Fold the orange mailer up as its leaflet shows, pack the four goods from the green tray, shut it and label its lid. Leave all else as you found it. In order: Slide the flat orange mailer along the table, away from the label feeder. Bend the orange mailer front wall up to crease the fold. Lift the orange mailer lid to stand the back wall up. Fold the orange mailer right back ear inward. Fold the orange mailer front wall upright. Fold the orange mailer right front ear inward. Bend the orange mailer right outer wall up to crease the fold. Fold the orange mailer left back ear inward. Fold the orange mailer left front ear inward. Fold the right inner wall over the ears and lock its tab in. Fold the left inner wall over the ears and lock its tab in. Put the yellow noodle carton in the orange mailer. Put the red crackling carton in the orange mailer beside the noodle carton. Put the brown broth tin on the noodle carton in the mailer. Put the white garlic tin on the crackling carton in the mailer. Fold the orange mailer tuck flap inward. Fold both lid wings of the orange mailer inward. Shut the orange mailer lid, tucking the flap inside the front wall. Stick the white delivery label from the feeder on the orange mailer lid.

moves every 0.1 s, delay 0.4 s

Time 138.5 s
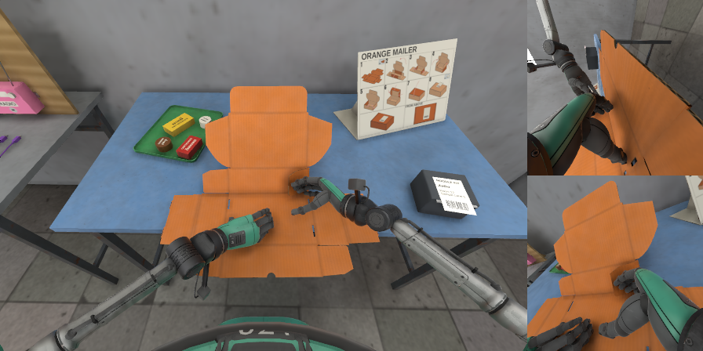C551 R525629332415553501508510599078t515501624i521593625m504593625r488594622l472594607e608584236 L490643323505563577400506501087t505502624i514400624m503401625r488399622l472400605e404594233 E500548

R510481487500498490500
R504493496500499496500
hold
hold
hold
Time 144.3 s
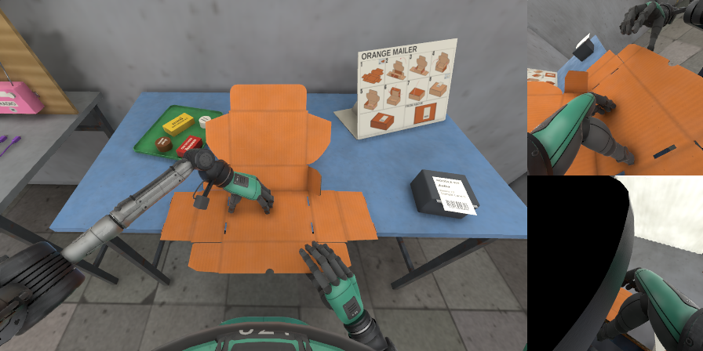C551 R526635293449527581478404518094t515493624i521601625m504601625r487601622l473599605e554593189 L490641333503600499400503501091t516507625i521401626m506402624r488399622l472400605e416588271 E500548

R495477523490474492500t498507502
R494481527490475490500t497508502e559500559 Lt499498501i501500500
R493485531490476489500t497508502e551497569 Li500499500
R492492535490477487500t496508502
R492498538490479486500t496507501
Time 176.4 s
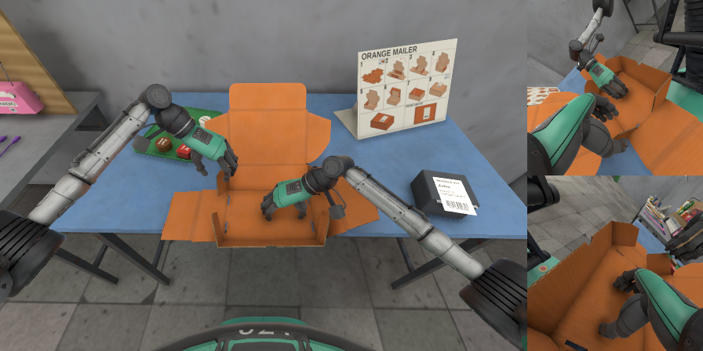C551 R516642327499600499400499499075t516501624i521590625m504592625r488592622l472594608e589589264 L469613344500600501403500523045t515483624i521423626m504423625r488422622l473420610e411578279 E500548

Rt499502500m500500501 L501528501t500497500i500504500m500504500r500505500l500502500
L501526501t500497500i500505500m500505500r500505500l500504500
L501521501m500504501r500505500l500504500
L501514501t500498500i500504500m500504500r500505500l500504500
L500508501500499500500t500497500m500505500l500504500
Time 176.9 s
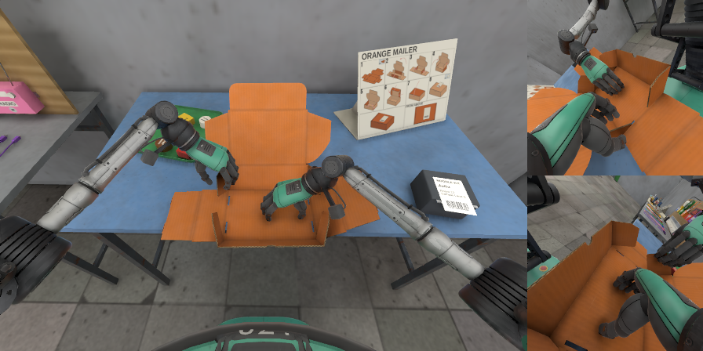C551 R516641327500600499400500499075t516501624i521590625m504592625r488592622l472594608e589589264 L469624344500600501403500522031t515474623i521430625m504427625r488428622l473425609e412580278 E500548

L500504501i500504500m500505500r500504500l500505500
Lt500497500m500504500
Lt500497500i500504500m500505500r500504500l500505500
Lt500497500l500505500
L501501501t500497500i500504500m500505500r500504500l500505500
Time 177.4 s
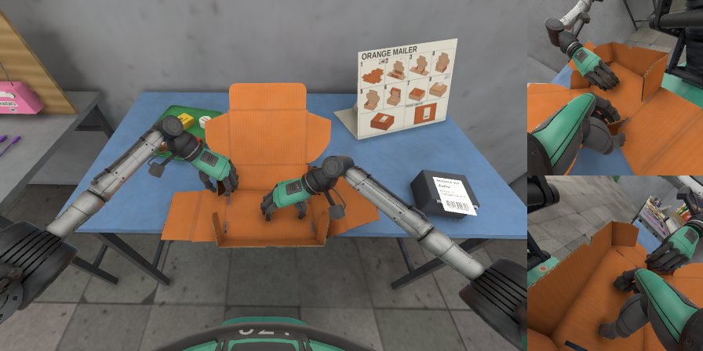C551 R515642327499600499400499499076t516500624i521591625m504591625r488592622l472594608e589590264 L469632344500600501402500522024t515473624i521434625m504433625r488434622l473429609e414582277 E500548

Lt499497500l500504500
Lt499497500i500504500m500504500r500504500l500505500
L501500500501500500500t500497500i500503500
Lt500496500i500505500m500505500r500505500l500505500
L500501501500499500500t500496500i500505500m500505500r500505500l500506500
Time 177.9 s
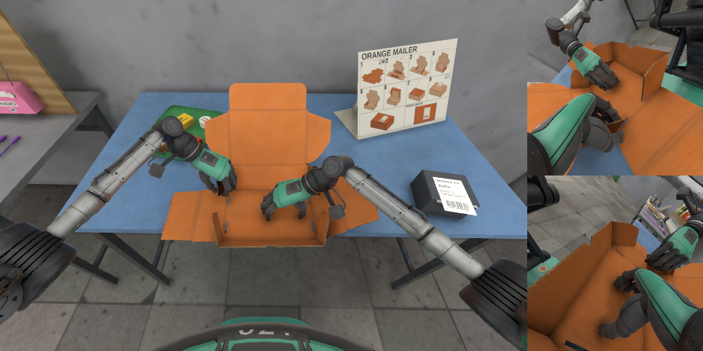C551 R515642327499600499400499499076t516500624i521591625m504591625r488592622l472594608e589590264 L469632344500600501402500522013t515468624i521440625m504441625r488440622l473437609e414583276 E500548

Lt500496500i500505500m500505500r500505500l500506500
Lt500496500i500505500m500504500r500504500
Lt501494498i500503499m500502499r500506500l500505500
Lt502483493i499509496m500504497r500505499
Lt503472487i499514493m500507496r500505498
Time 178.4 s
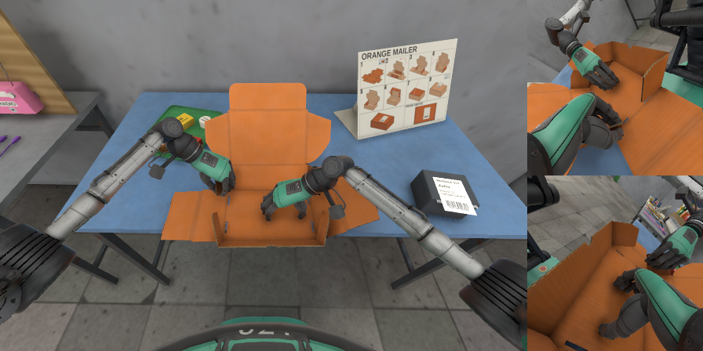C551 R516642327499600500400499499076t516500624i521591625m504591625r488592622l472594608e589590264 L469632344500600502402500521003t515464624i521446626m504446626r488446622l472444610e413583276 E500548

L500501501t504470485i499512493m500507496r501506497
Lt504468485i498513493m500508497l500501500
L501503499501499500500i497514493
L502506495503496500500t504470486
L503510492504493500500i501516493
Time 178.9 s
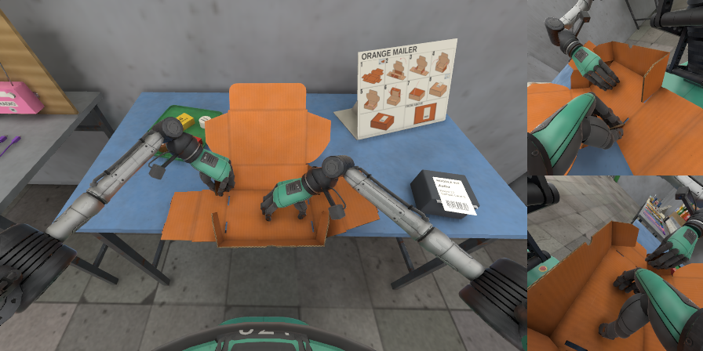C551 R515641327499600499400499499076t516500624i521591625m504591625r488592622l472594608e589590264 L469632344501600502402500521000t515463624i522451625m504449625r487449622l472450610e413583276 E500548

L504512491504492500500l501502499
L504513491503492500500
L503515492503492500500
L502517494503492500500
L502518495503493500500
